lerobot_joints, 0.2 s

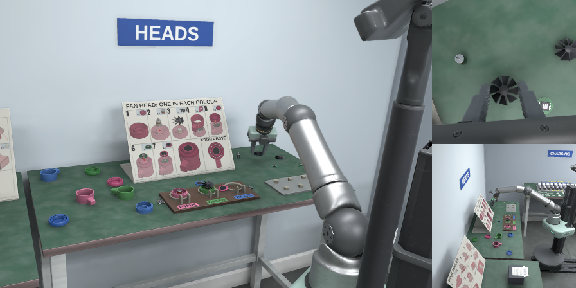R joints 38 55 -10 50 8 51 0, 616 -527 54, 28 -29 -91, -72 -69 0, 39. Torso joints 381. Base. Camera -229 933 644, 56 -76 -32, -79 -61 6
{"j1.pos": 37.7, "j2.pos": 55.5, "j3.pos": -10.2, "j4.pos": 50.1, "j5.pos": 8.4, "j6.pos": 51.2, "j7.pos": 0.5, "grip.pos": 36, "t1.pos": 380.7, "forward.pos": 0.0, "left.pos": 0.0, "turn_left.pos": 0.0}

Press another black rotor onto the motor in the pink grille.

{"j1.pos": 32.8, "j2.pos": 47.7, "j3.pos": -11.8, "j4.pos": 64.5, "j5.pos": 7.5, "j6.pos": 45.5, "j7.pos": 4.3, "grip.pos": 31, "t1.pos": 380.6, "forward.pos": -0.1, "left.pos": 0.1, "turn_left.pos": 0.0}
